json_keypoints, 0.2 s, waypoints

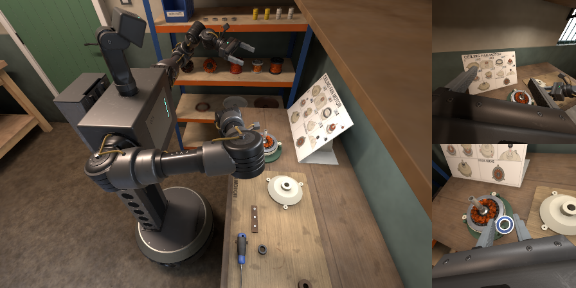R 526 73 940, 64 35 -68, 48 -88 0, 39. L 454 394 1207, 89 -40 -22, -43 -89 -13, 110. Base. Camera 421 -573 1628, -10 68 -73, 99 10 -4
{"right": {"points": [448.5, 30.1, 1021.3, 511.7, 98.3, 940.0, 540.0, 46.9, 940.0]}, "left": {"points": [347.0, 441.8, 1232.5, 425.9, 335.8, 1198.3, 482.0, 451.9, 1214.9]}, "base": [0.0, 0.0, 0.000]}

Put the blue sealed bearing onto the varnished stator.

{"right": {"points": [467.4, 79.3, 1045.3, 533.9, 143.6, 965.0, 557.5, 100.5, 965.1]}, "left": {"points": [346.6, 441.1, 1232.2, 425.4, 335.0, 1198.0, 481.6, 451.1, 1214.6]}}
